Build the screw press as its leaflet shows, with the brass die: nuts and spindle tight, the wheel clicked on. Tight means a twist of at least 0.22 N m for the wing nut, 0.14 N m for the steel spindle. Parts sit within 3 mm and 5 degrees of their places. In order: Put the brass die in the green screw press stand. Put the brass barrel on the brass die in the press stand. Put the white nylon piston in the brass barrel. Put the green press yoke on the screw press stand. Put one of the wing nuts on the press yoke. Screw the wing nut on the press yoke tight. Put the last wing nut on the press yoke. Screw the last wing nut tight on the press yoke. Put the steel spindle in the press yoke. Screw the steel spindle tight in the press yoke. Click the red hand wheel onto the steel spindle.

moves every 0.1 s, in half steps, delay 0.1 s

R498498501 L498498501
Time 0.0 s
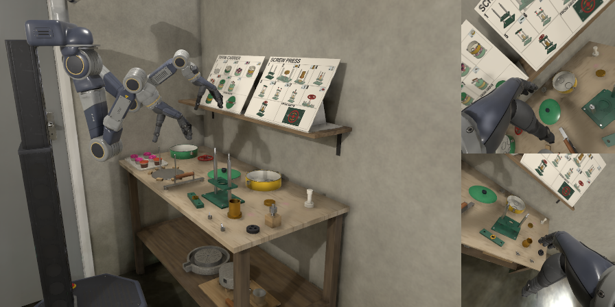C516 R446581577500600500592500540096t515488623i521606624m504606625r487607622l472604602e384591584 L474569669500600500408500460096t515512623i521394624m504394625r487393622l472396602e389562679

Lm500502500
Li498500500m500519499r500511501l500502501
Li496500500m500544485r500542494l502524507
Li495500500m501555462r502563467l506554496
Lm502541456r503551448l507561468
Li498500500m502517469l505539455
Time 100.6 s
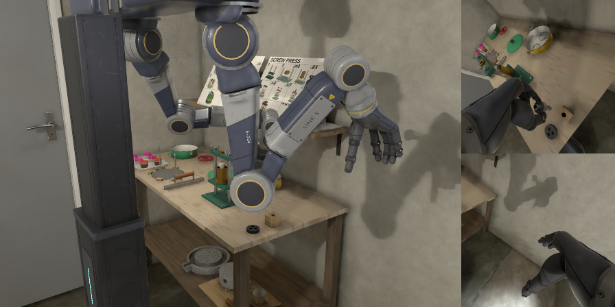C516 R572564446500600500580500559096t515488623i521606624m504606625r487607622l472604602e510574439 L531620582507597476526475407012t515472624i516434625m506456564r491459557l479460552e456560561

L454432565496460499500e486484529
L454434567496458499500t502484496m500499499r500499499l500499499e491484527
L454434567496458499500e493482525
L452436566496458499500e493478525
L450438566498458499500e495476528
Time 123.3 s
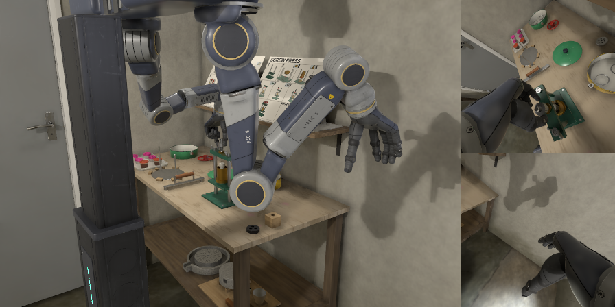C516 R571564446500600500580500559096t515488623i521606624m504606625r487607622l472604602e510574439 L488601633517597484568477430020t515478625i515428626m506457574r490459566l478461559e436554573

L497498489498386501500
L498498491499386502500
L500498492499396502500
L500498492500412500500
L500498494500444500500
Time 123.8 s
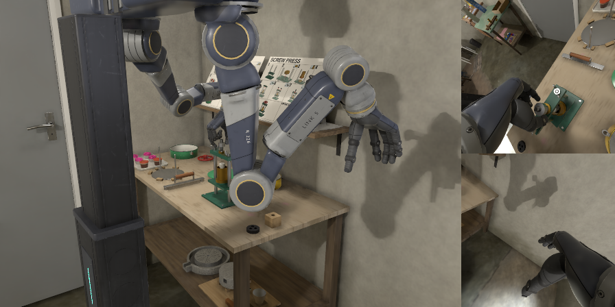C516 R572564446500600500580500559096t515488623i521606624m504606625r487607622l472604602e510574439 L488601632522597506594478526021t515478625i515428626m506457574r490459566l478461559e453547577

L499498496500478500500
hold
hold
L498498499500504500500t500496500i499503500
L498498499500508500500t500493500i499506500
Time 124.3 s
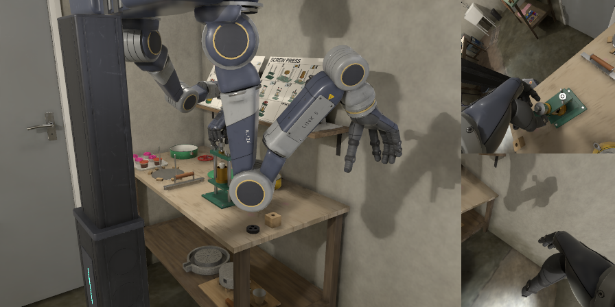C516 R571564446500600500580500559096t515488623i521606624m504606625r487607622l472604602e510574439 L488601632519597511584477549021t515478625i515428626m506457574r490459566l478461559e456545578

L498498499500510500500i500506500
L497500497500516500500t500499499i500507499
L496500499500540500500
L496498501500566500500t500490498i501507498m500500499r500500499e470516496
L497498503500586500500t500482496i502512497m500500497r500500497l501500497
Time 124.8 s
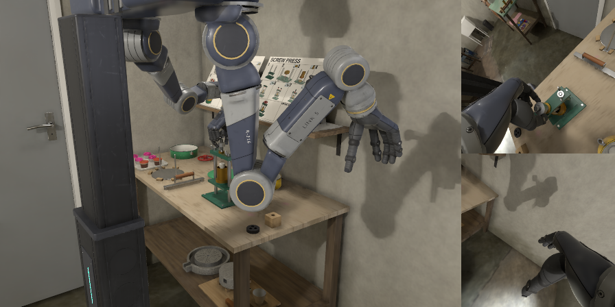C516 R572564446500600500580500559096t515488623i521606624m504606625r487607622l472604602e510574439 L488601632521597507592478532015t516476625i515434626m506457574r490459566l478461559e454547577

L499500504500600500500t501477494i503516495
L498500501500608500500m500500497r500500497
L498500501501610498500t500480494m500500497r500500497l501499498e437522488
L499500504501608498500i502516495m500500497l501499498
L501500502500608500500m500500497r500500497l500500498
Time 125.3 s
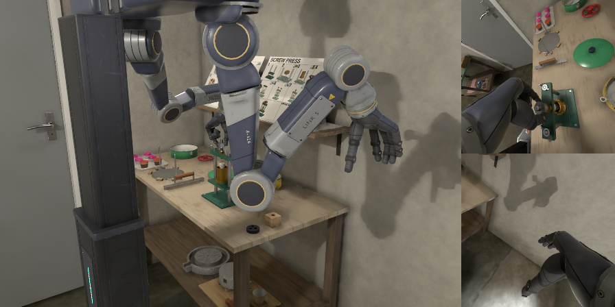C516 R572564446500600500580500559096t515488623i521606624m504606625r487607622l472604602e510574439 L488602633518597487580477445012t517473625i516435625m506456570r490459562l479461556e440553574

L502500501500608500500m500500497r500500497l500500498e443510487
L502500501501608498500
L502500501501608498500m500500497r500499497l500499498
L501500498501608498500e456490501
L501500498499608498500
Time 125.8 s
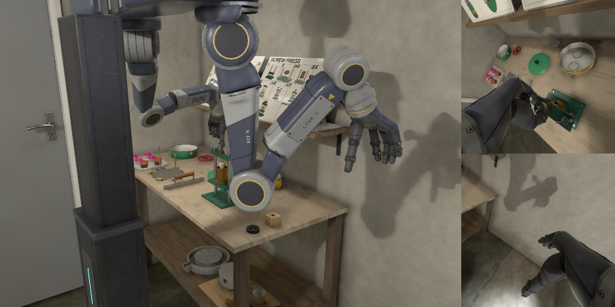C516 R571564446500600500580500559096t515488623i521606624m504606625r487607622l472604602e510574439 L489602633498597477493477403012t517473625i515435625m506456566r491459558l479460553e425556571

L501500498498608499500i503518495m500499498r499499499l500499499
L501500496501608498500
L499500496501608498500
L499500496498608499500
L497500495498608499500e522460541
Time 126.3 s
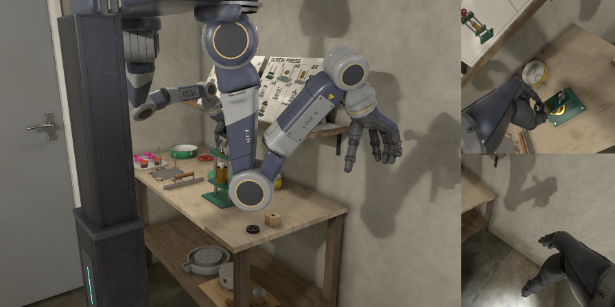C516 R571564446500600500580500559096t515488623i521606624m504606625r487607622l472604602e509574439 L489602632479597491413477456013t516473624i515434626m506455563r490458556l478458551e420550575

L497500495498608499500
L495500495498608499500
L495500495498608499500
L495500495500606500500
L495500495500596500500
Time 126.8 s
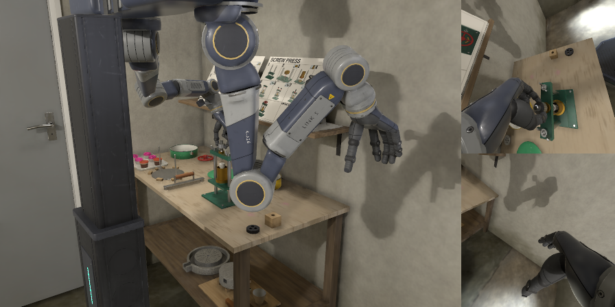C516 R571564446500600500580500559096t515488623i521606624m504606625r487607622l472604602e510574439 L489603632481597512418477553013t516473624i515434626m506455563r490458556l478458551e430540585

L495500497500578500500
L497500497499544502500
L499498498499514502500
hold
L499498498502500501500
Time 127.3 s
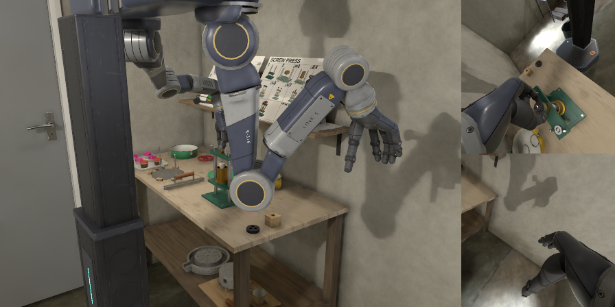C516 R572564446500600500580500559096t515488623i521606624m504606625r487607622l472604602e510574439 L489603632491598520459478589013t516473624i515435626m506455563r490458556l478458551e440534588

Le499494504
hold
hold
L499498498500496500500t500486497i502514496r500499499
L499500498500486500500t500495499i501505499r500499500
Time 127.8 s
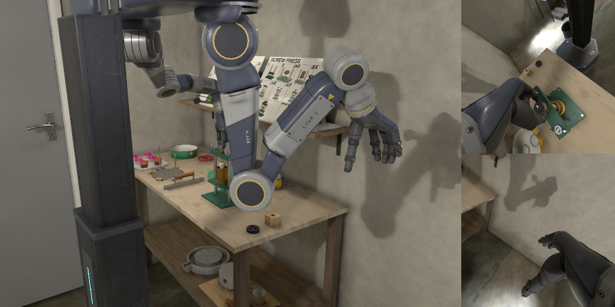C516 R571564446500600500580500559096t515488623i521606624m504606625r487607622l472604602e510574439 L489603632491597520459478589013t516473624i515435626m506455563r490458556l478458551e440533588

L501500498502460501500t500501500i500499500r500501500
L502500501502434501500t501502500i500498500r500501500
L501500502502412501500t501502500i500496500
L501498502500398500500t501504500i500496500e442534475
L501498504501392498500t500503500i500496500m500501505r500501502l500501501
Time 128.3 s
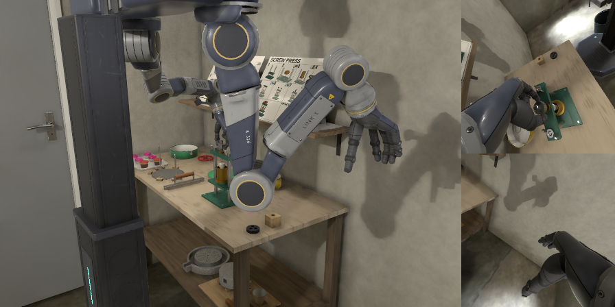C516 R571564446500600500580500559096t515488623i521606624m504606625r487607622l472604602e510574439 L489603632482597514424477560017t515475625i516432626m506455563r490458556l478458551e432539586

L501498502500392500500m500502507r500501506l501502505
L499498502500390500500i499499500m500501509r500501505l500501504e461534467
L499498502502390501500m500500506l500501503
L498498501500392500500i500501500m500499504r500500502l500500502
L498498501501392498500r500500502
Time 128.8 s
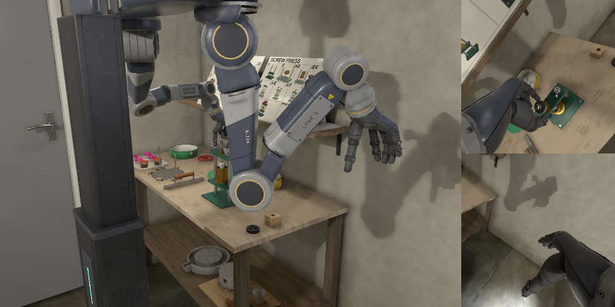C516 R571564446500600500580500559096t515488623i521606624m504606625r487607622l472604602e510574439 L489603633478597492409477465021t515478625i515428626m506457572r490460561l478460556e419548577

L496498501500390500500r500500502l501500502
L494500500500390500500m500500501r500500502e521516489
L496500499500390500500r500500502l500500502
L494500498499390502500r500500502
L493500496499392502500e551502509
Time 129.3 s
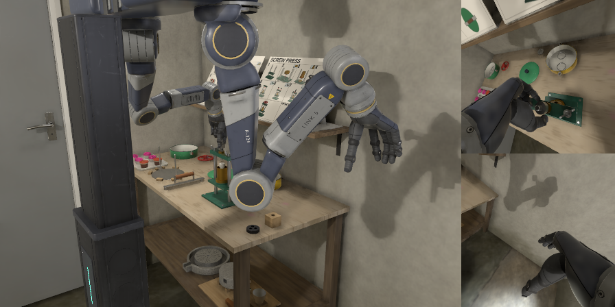C516 R571564446500600500580500559096t515488623i521606624m504606625r487607622l472604602e510574439 L489603633497597478484477404021t515478625i516428626m506457574r490460565l479460558e423555571

L493500494499392502500e554494516
L493498494499390502500e561488518
L496498493498390501500l501501500e566484517
L496500493498390501500t500499500
L496500491499390502500
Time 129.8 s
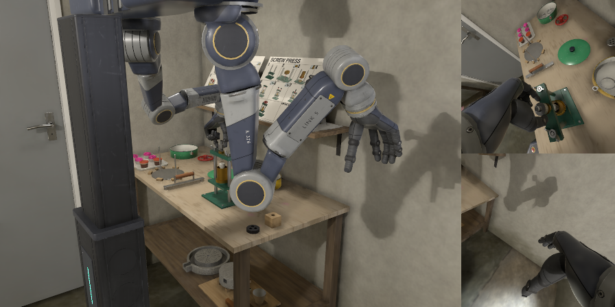C516 R571564446500600500580500559096t515488623i521606624m504606625r487607622l472604602e510574439 L488603633518597486575477438021t515478625i516428626m506457574r490460566l478461559e437554574

L498498491499392502500
L498498491500394500500e556466516
L500498492500406500500e544466515
L500498494500424500500e534472513
L500498494500456500500
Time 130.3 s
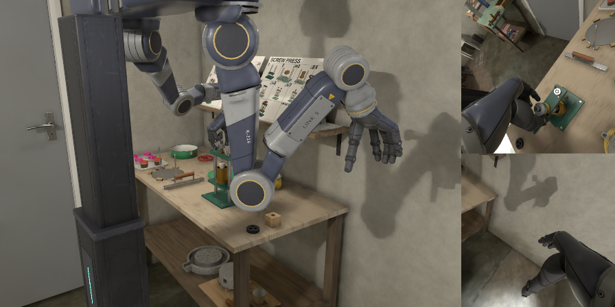C516 R572564446500600500580500559096t515488623i521606624m504606625r487607622l472604602e510574439 L488603632522597507593477529020t515478625i516428626m506457574r490460566l479461559e453547578

L499498496500484500500
hold
hold
L498498499500506500500t499495500i499506500
L498498499500510500500t500494500i500507500
